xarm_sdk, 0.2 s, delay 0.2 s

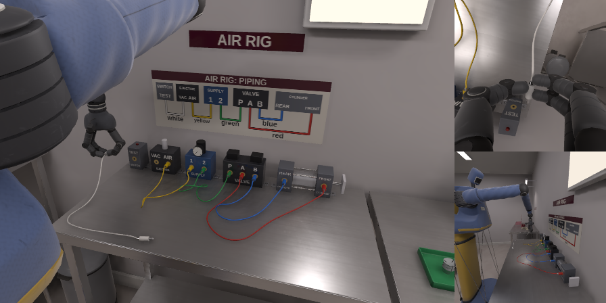R 740 167 128, 2 0 -100, -17 98 -1, 5, tips 0 -14 158, 15 13 160, -15 14 160. Base. Camera -143 -530 636, 88 22 -43, 25 -97 1
arm.set_servo_cartesian([739.6, 166.6, 127.9, -179.6, 1.2, -170.0])
arm.set_gripper_position(27)
arm.move_thumb(0.0, -14.0, 157.7)
arm.move_index(15.2, 12.5, 160.0)
arm.move_middle(-15.2, 14.0, 160.4)
base.move(0.0, 0.0, 0.0)

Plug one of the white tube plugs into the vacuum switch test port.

arm.set_servo_cartesian([794.8, 143.0, 57.1, -179.9, 2.1, -174.4])
arm.set_gripper_position(0)
arm.move_thumb(0.0, -5.5, 152.8)
arm.move_index(15.2, 4.9, 155.8)
arm.move_middle(-15.2, 5.3, 156.2)
